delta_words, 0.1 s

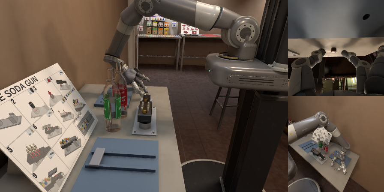R 13 425 1077, 67 74 0, 7 -6 100, 50, tips 0 -46 177, 30 125 157, 0 28 178, -30 125 157. Base. Camera 451, 1 39 92, 100 -2 0

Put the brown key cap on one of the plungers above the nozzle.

R right 1 up 6 near 2 tipaway 1 open 12t500488501i500500500m500500500r500500500 B500500500
